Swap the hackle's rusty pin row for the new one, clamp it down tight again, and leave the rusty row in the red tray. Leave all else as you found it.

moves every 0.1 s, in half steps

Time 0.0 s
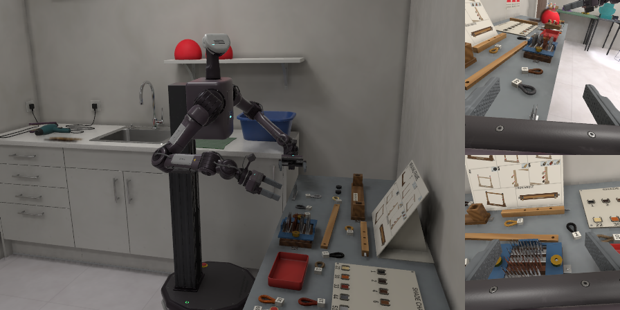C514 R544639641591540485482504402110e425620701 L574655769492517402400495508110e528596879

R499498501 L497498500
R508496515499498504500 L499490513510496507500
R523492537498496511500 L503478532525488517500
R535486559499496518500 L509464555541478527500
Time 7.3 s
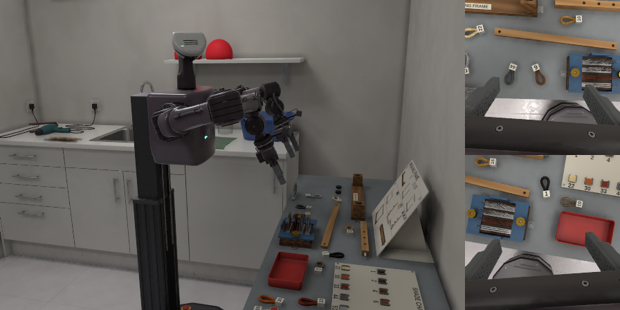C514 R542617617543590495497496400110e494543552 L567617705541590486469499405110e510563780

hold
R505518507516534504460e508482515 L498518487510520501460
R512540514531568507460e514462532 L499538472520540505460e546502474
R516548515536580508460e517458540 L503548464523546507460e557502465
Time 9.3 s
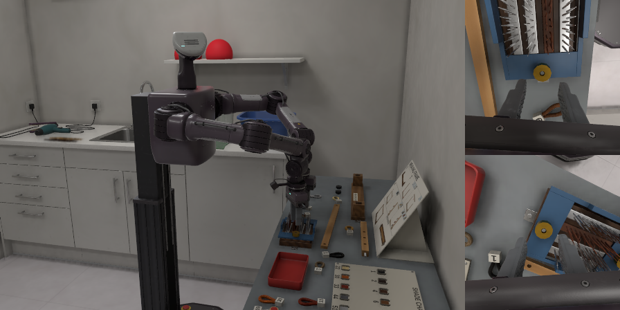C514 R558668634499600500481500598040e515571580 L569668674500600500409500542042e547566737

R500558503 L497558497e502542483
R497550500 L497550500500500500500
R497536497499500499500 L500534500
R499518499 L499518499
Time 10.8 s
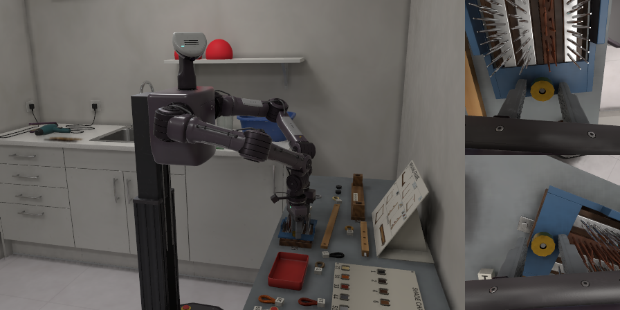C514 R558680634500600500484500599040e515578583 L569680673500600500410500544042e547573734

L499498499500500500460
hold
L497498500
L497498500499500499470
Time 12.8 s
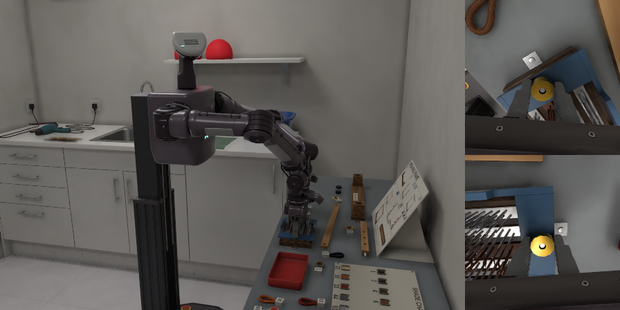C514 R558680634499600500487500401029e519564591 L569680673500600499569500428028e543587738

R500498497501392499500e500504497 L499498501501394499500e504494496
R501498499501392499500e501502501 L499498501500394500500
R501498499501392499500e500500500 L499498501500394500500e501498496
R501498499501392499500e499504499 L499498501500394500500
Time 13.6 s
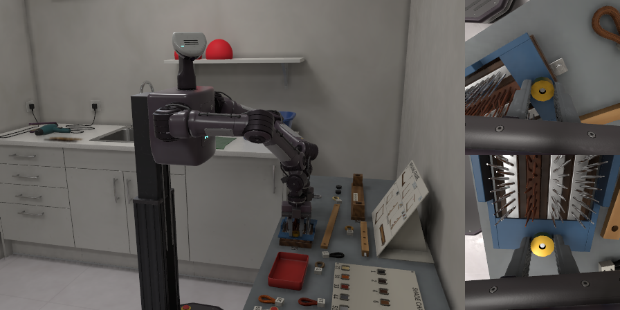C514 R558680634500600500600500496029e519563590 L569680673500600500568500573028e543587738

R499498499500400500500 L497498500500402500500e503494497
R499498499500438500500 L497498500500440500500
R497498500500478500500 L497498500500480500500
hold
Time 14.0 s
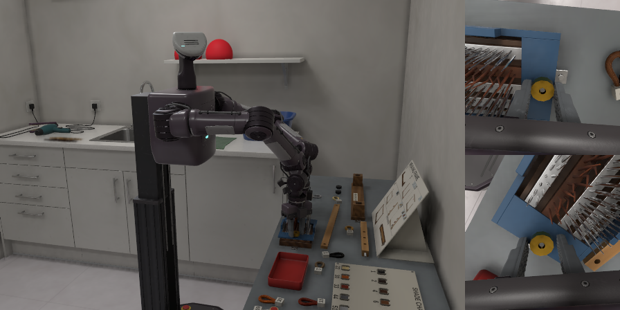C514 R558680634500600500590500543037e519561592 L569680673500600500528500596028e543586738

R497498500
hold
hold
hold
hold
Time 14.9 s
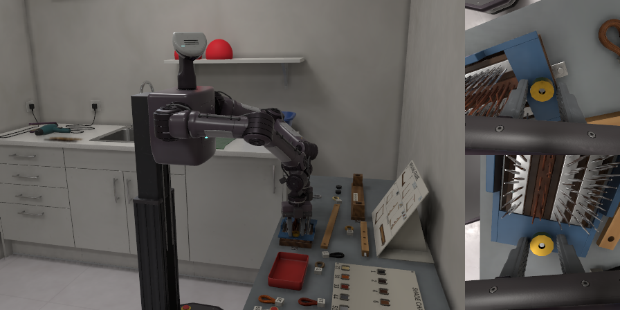C514 R558680634500600500600500493037e518566588 L569680673500600500571500571037e544583737

R497498500500602500500 L497498500501600499500
R497498500500602500500 L496498502500600500500
R497498500500602500500 L497498500500598500500e508478491
R497500497500602500500 L499498499500600500500
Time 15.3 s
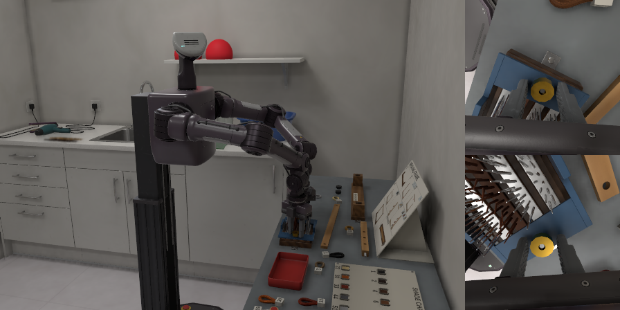C514 R558680634500600500565500424037e516573584 L569680674500600500600500502037e545579736

R497500497500602500500 L499496499500600500500
R497498497500602500500 L497498500500598500500
R497498500500600500500 L499498499500600500500e508478486
R497500500500600500500 L499498499501600499500
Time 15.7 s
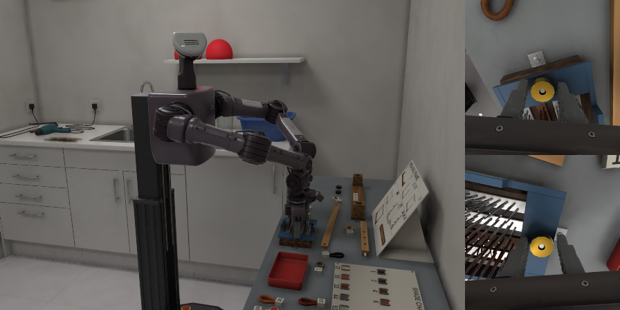C514 R558680634500600500493500400037e514580582 L569680674500600500573500432037e547574735

R497500500500602500500 L499498499501598499500
R499498499500604500500 L497498500500600500500
R497498497500602500500 L499498499500600500500e508476483
R496498499500602500500e500506503 L497498500500600500500
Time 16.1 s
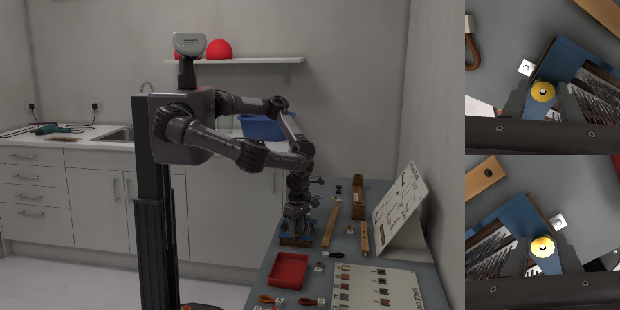C514 R558680634500600500424500435037e512587581 L569680673500600500506500400037e548570732

R497498500500602500500e505492507 L496498499500600500500
R499498501500602500500e503498508 L499498499500598500500
R497500500500602500500e502504507 L499498499500598500500
R497498500500602500500e500502503 L499498499500600500500e502488489
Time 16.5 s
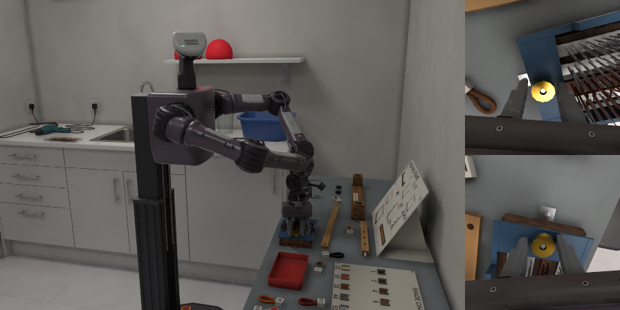C514 R558680634500600500400500508037e512586582 L569680673500600500435500424037e549564729

R497498500500602500500e502498504 L497498500500600500500e501496493
R497498500500602500500e502500504 L497498500500598500500e501504499
R497498500500602500500e502500504 L497498500500598500500e500504497
R499498499501602501500e500504503 L497500500500600500500e500504497
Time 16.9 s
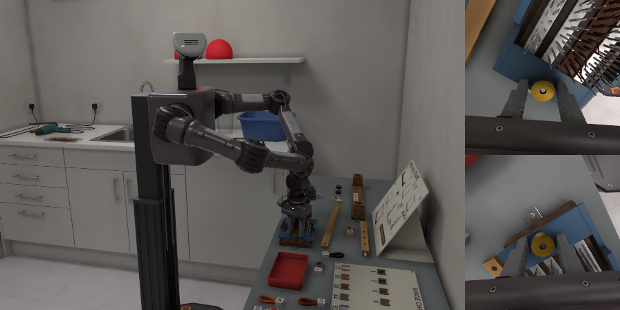C514 R558680634500600500435500576037e512586582 L569680674500600500401500490037e549563728

R499498499500602500500e499500501 L499498499500600500500e500504497
R497500497500602500463e500502503 L499498499500600500463e501502496
R497498500500602500500 L499498499500600500500
R497498500500596500500 L496498499500592500500
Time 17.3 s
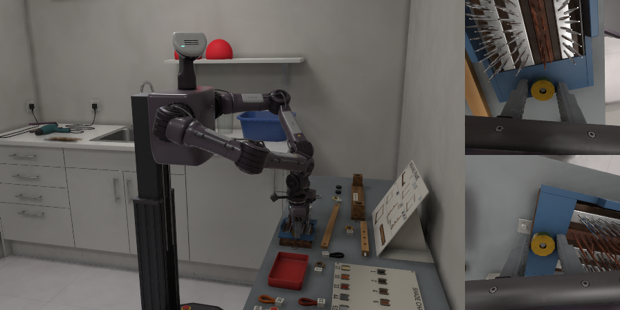C514 R558680634500600500507500600037e512587582 L569680673500600500421500562037e549562728

R497500497500558500500 L497498500500558500500
R497500497500520500500
hold
R497498497500492500500 L497498500501492499500
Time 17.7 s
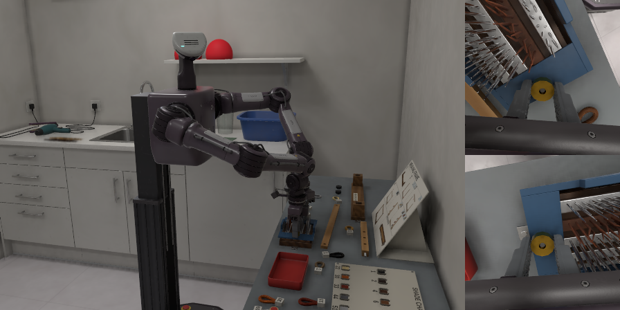C514 R558680634500600500533500594028e511589582 L569680673500600500440500580028e550561726

R497498500500454500500e507484504 L497498500501454499500
R497498500500416500500 L497498500500416500500
R497498497500400500500 L497498500500398500500
R497498497500396500500 L499498499500394500500
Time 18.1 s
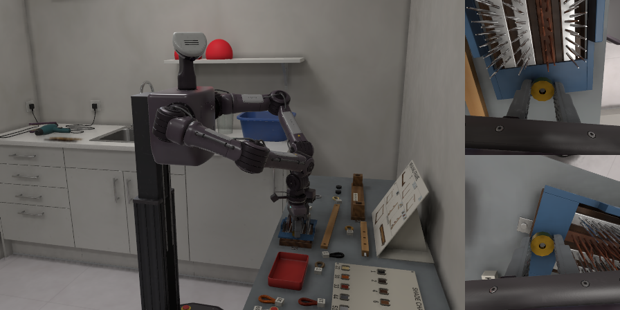C514 R558680634500600500490500600028e513586582 L569680673500600500412500547028e549565729

R497498497500396500500e510470507 L499498499500394500500
R497498497500396500500 L499498499499394499500
R497498497500396500500 L499498499499396499500
R497498497500396500500e510470512 L499498499500396500500
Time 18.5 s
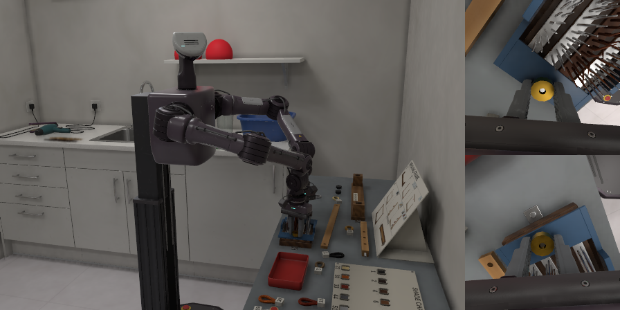C514 R558680634500600500416500554028e515579583 L569680673500600500409500459028e548571733

R497498497500396500500 L499498499500394500500
R498498496500396500500 L500498500500394500500
R498498496500396500500 L500498500500394500500e496518504
R498498496500396500500e509468517 L500498500500394500500
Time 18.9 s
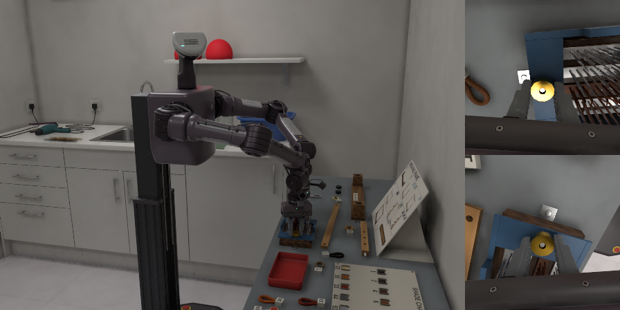C514 R558680634500600500402500478028e517573585 L569680673500600500467500406028e547576735

R500498497500396500500 L500498500500394500500
R500498497500398500500 L500498500499396499500
R500498497500398500500e507470522 L500498500499396499500
R500498497501396499500 L500498500500394500500
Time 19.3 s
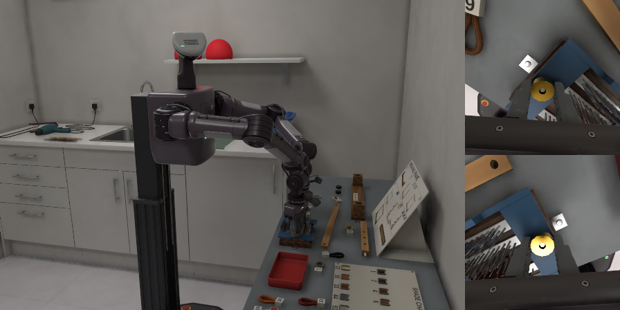C514 R558680634499600500447500415028e518566589 L569679673500600500545500411028e545580736

R500498497500396497500e505482513 L500498500500394500500
R500498497500396497500e502496504 L500498500500394500500
R500498497501396499500e500506500 L499498501500394500500e494514503
R501498499501396499500e499506499 L499498501500394500500
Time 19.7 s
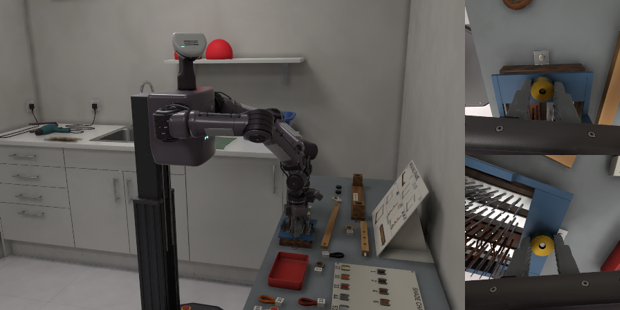C514 R558680634499600500524500403028e518563590 L569679673500600500596500471028e543585738

R501498499501396499500e500502503 L499498501500394500500e498506496
R501498499501398499500e502500504 L499498501500396500500e501500496
R501498499501398499500e503502500 L499498501500396500500
R500498500501396499500e500508497 L499498501500394500500e503500494
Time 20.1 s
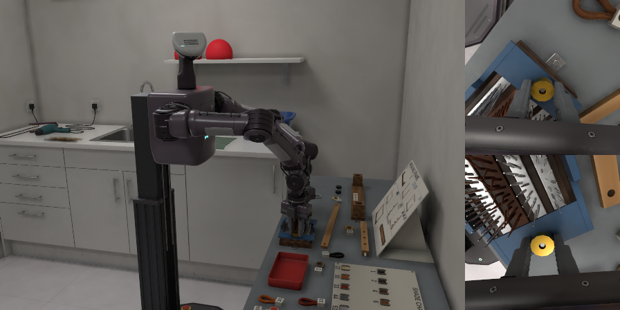C514 R558679634500600500586500449028e519563590 L569679673500600500587500549028e543586738

R500498500500396500500e499506499 L497498500500394500500
R500498500500396500510e500502503 L497498500500394500510e500502497
R500498500501396499508e503498503 L497498500500396500509
R500498500501402499500 L497498500500402500500
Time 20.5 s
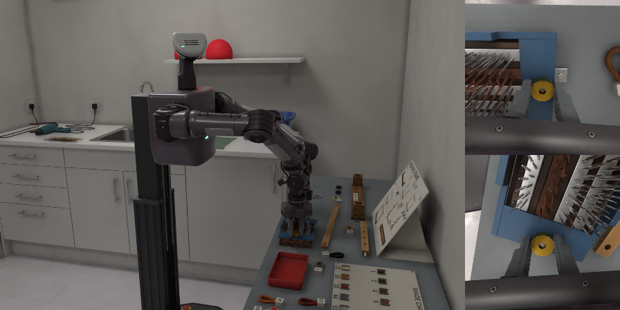C514 R558679634500600500597500526028e518563590 L569679673500600500525500597028e542587738

R499498499500440500500 L497498500500440500500
R499498499500480500500 L497498500500480500500
hold
L497498497
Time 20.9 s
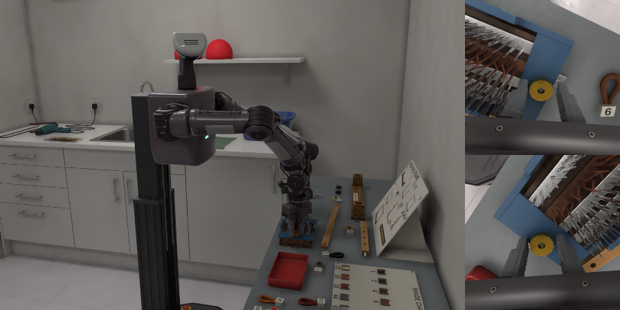C514 R558679634500600500586500551036e519561592 L569679674500600500497500600037e542588738

hold
R497498500
hold
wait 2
R497498500500544500500 L499498499500544500500
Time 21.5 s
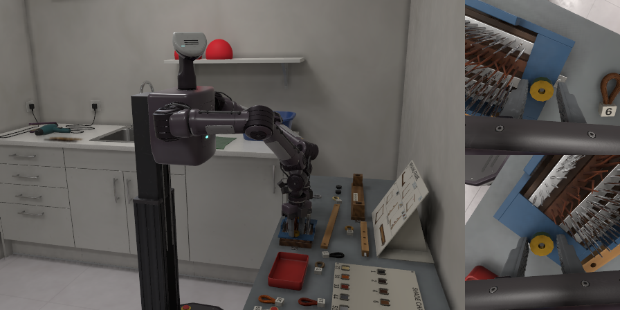C514 R558679634500600500586500550036e519561592 L569679674500600500498500600037e542588738

R497498500500588500500 L499498499500590500500e510480493
R497500497500602500500 L499498499500604500500
R497500497500602500500 L499498499501604499500
R497500497500604500500 L496498499500604500500
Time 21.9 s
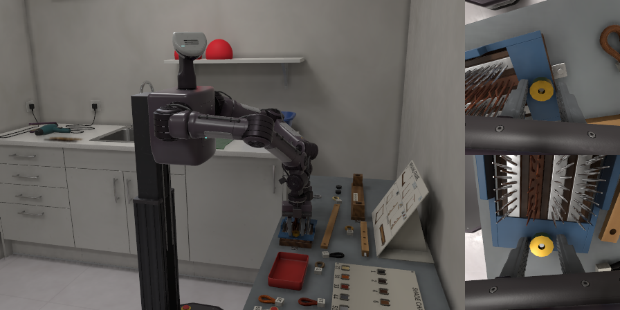C514 R558679634500600501598500480036e518568587 L569679673500600500566500575037e543584738

R497498497500604500500 L497496500500606500500e511478488
R497498500500604500500 L497498500500606500500
R497498500500604500500 L499498499500606500500
R496498499499602501500 L497498500501604499500
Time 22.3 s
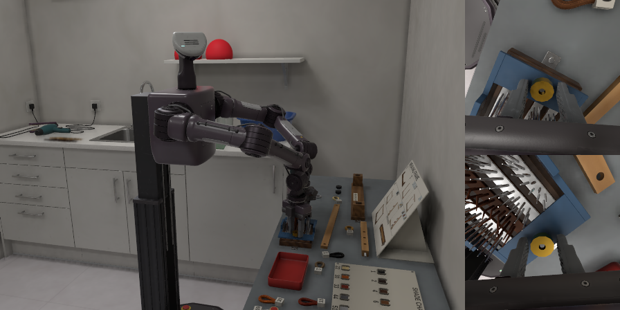C514 R558679634500600501554501416036e516575584 L569679673500600500600500504037e545580737

R497500497499602501500 L499498499501604499500
R499500499500604500500 L497498497500606500500e509476487
R497498500500604500500 L499498499500606500500
R499498499500604500500 L497498500500604500500
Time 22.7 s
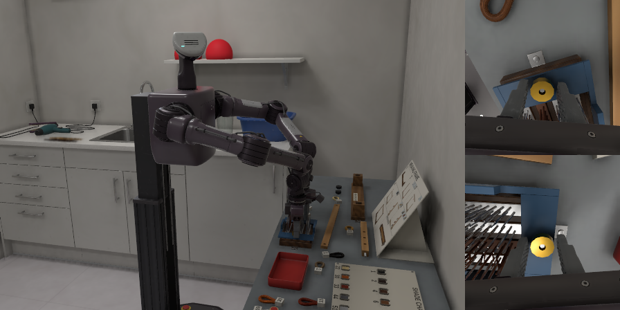C514 R558679634499600501478500402036e514582582 L569679673500600500572500431037e547575735

R497498497500604500500 L497498500500604500500
R496500499500604500500e496520504 L497498500500606500500e509474484
R497500500500602500500e500506506 L497498500500606500500
R499498501500602500500e503498506 L497498497500604500500
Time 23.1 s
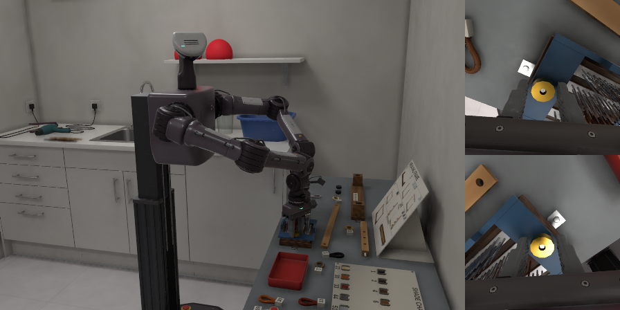C514 R558680634500600501415500448036e512586581 L569679674500600500500500400037e548570732

R497496500500604500500e503500506 L499498499500604500500
R497498500500604500500e503498506 L497498500500606500500
R499498499500604500500 L497498500500606500500
R499498499500604500500e503504508 L499498499499604499500e504488487
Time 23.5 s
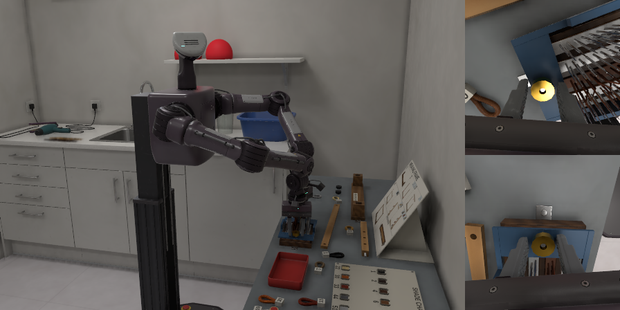C514 R558679634500600501403500524036e512586581 L569679674500600500428500431037e549564729

R496500499499604501500e502500507 L499498499499604499500e502494491
R497498500500602500500e503498506 L497498500500604500500e501502496
R497498500500602500500e501494501 L497498500500606500500e501504496
R497498497500604500500e502500504 L497498500501606499500e501504496
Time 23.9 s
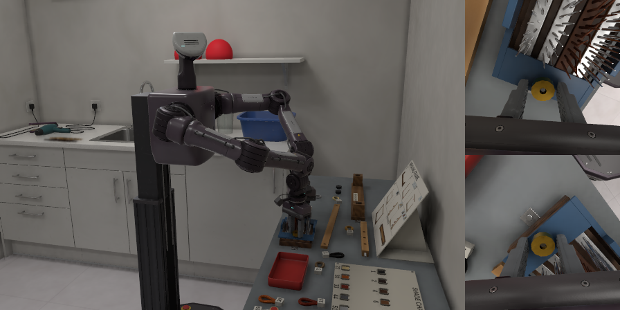C514 R558679634500600500449500586036e513585581 L569679674500600500400500505037e549563729

R497498500500604500463e502500504 L499498499501604499463
R497498500500604500500 L497498497500606500500
R499498499500596500500e496516504 L499498499500598500500
R497500497500560500500 L497498500500560500500
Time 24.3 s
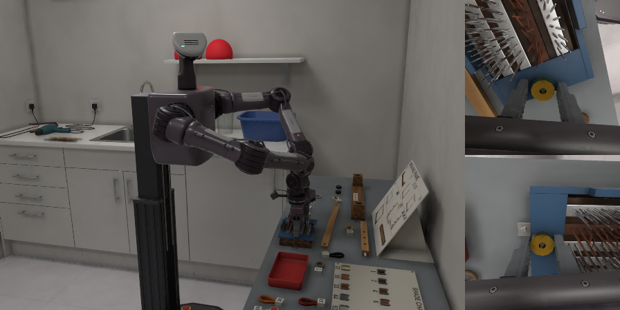C514 R558679634500600500524500597029e512587582 L569679673500600500432500574032e550560726

L497498500500520500500
R496500499500504500500
R496500499500494500500 L497498500500492500500
R496500499500456500500 L497498500500456500500
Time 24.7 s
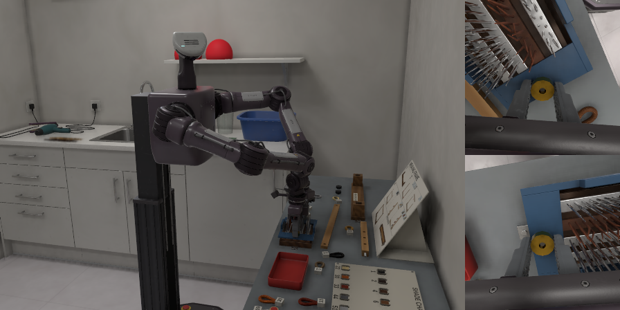C514 R558679634500600500531500595029e512588582 L569679673500600500438500578029e550559726

R496500499500416500500 L497498500500416500500
R496500499500398500500e510470504 L499498499500398500500
R497500497500396500500 L499498499500394500500
R497500497500396500500 L499498499500394500500
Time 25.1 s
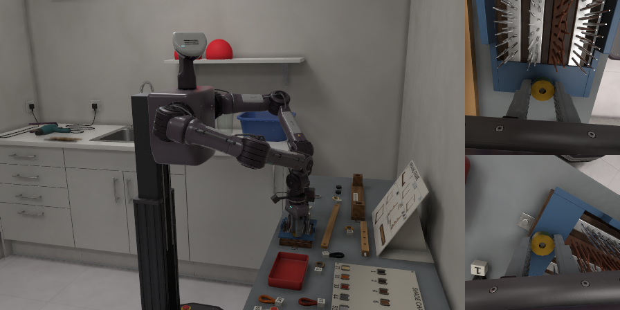C514 R558679634500600500462500592029e514582582 L569679673500600500402500518029e549565730

R497500497500396500500 L499498499500394500500
R497500497500396500500 L499498499500394500500
R497500497500396500500e510468512 L499498499500396500500
R498500496500396500500 L499498499500396500500e495522509
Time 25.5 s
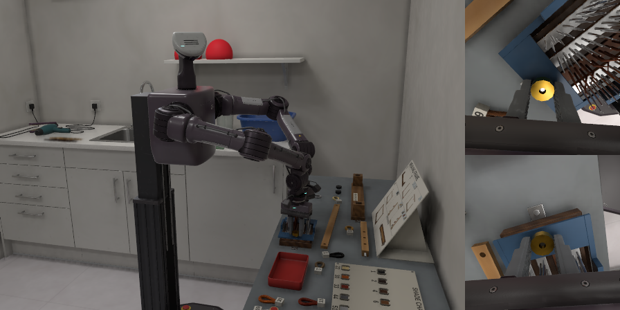C514 R558679634500600500407500537029e516576584 L569679673500600500419500441029e548571733

R498500496500396500500 L499498499500394500500
R498500496500396500500 L500498500500394500500
R498500496500396500500 L500498500499394499500e496520504
R498498496500396500500 L500498500500394500500
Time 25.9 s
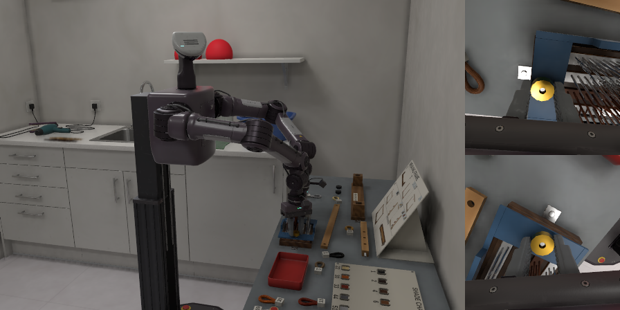C514 R558679634500600501409500459029e517569586 L569679673500600500487500401029e546576735

R500498497500398500500e507470522 L500498500500396500500
R501498496500396497500 L500498500499396499500
R501498496500396497500e505478515 L500498500500394500500
R501498496500396497500e502496507 L500498500500394500500e497512500
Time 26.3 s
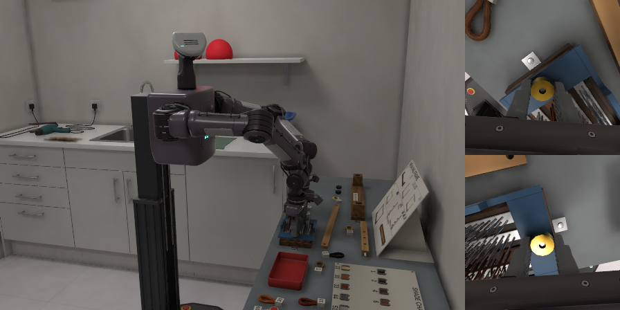C514 R558679634499600500465500406029e518563590 L569679673500600500562500422029e545581736

R500498497501396499500e501504499 L500498500501394499500
R501498499501398499500e501504501 L499498501501394499500
R501498499501398499500e503502503 L499498501500396500500
R501498499501396499500e503502503 L499498501500396500500
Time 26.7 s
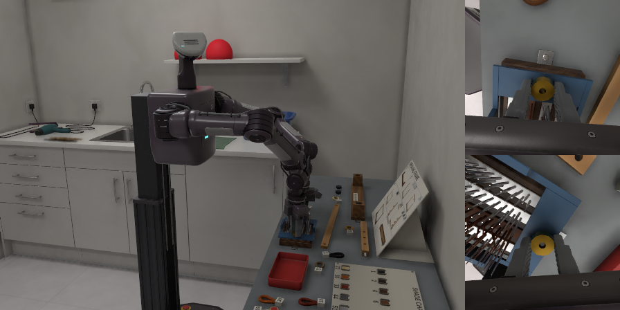C514 R558679634499600500542500409029e519563590 L569679673500600500600500491029e544584737

R501498499501396499500e499506499 L499498501501394499500e497510500
R501498499501396499500e501506499 L499498501500394500500
R500498500501396499500e500502500 L499498501500394500500e501502496
R500498500501396499500e500500503 L499498501500394500500e503496497
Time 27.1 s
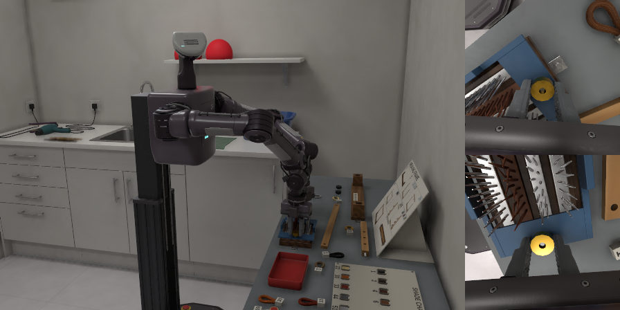C514 R558679634500600500594500467029e518563590 L569679673500600500575500566029e543585738

R500498500503396500510e501500501 L497498500500396500510
R500498500503396500508e501502501 L497498500500396500508
R500498500500404500500e500500506 L497498500500402500500
R499498501500442500500 L497498500500440500500
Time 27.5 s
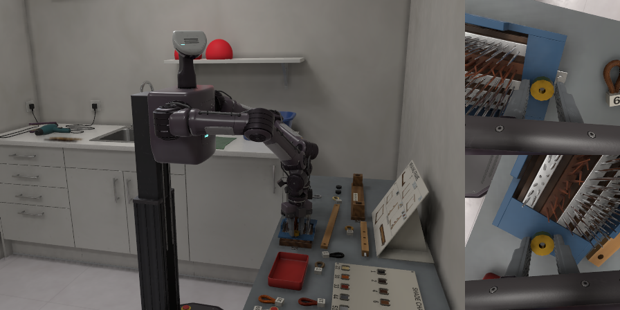C514 R558679634500600500590500543029e519562590 L569679673500600500507500600039e542588738

R497498500500480500500 L496498499500480500500
hold
L497498497
hold
